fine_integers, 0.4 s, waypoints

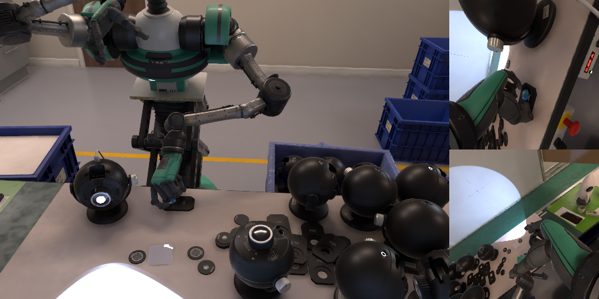R 457 1 410, 50 66 -56, 70 -68 -18, 96, tips 15 -12 123, 21 106 124, 4 106 125, -13 107 122, -28 104 102. L 562 115 6, 21 37 -90, -87 49 0, 20, tips 17 -23 106, 17 -72 107, 6 -45 65, -10 -41 58, -22 -41 52. Camera 1274 287 652, -84 -4 -54, -6 100 1
45731,86,40958,-22526,-8256,-10661,9600,1492,-1201,12307,2112,10563,12425,393,10631,12533,-1256,10666,12163,-2813,10435,10223,56186,11520,593,-13811,23735,3115,2029,1709,-2295,10620,1669,-7173,10726,637,-4474,6460,-957,-4131,5763,-2164,-4142,5182

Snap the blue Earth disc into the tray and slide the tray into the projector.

45748,80,40960,-22527,-8253,-10665,9600,1492,-1200,12307,2112,10562,12425,393,10631,12533,-1256,10666,12164,-2813,10435,10223,56199,11457,654,-13814,23740,3113,1832,1709,-2395,10620,1669,-7073,10726,639,-4445,6521,-968,-4109,5793,-2136,-4145,5169
